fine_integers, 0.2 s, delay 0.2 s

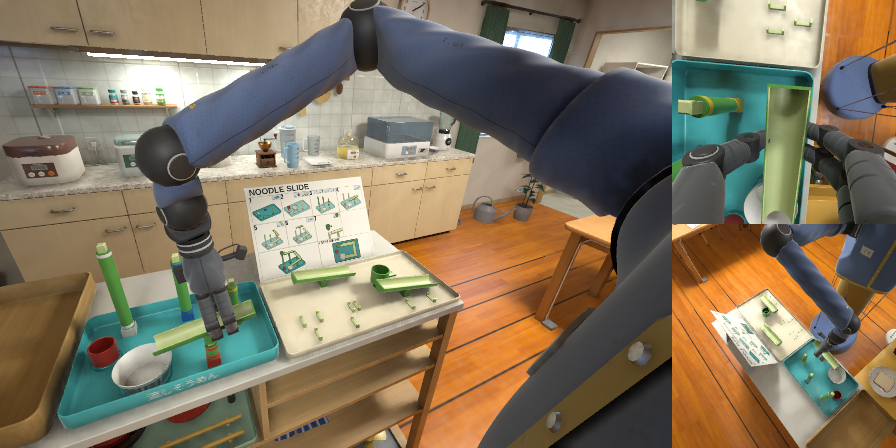R 670 -15 119, -5 -12 -99, -94 33 1, 36, tips 0 -29 176, 15 30 178, -15 29 178. Base. Camera 173 191 595, 60 -67 -44, -73 -69 5
66983,-1497,11866,17477,-24742,978,3562,0,-2881,17624,1517,2960,17758,-1517,2903,17808,0,0,0

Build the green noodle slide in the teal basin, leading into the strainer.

66990,-1473,10812,17487,-24753,981,2100,0,-995,16938,1517,1487,17356,-1517,1225,17325,6,1,1
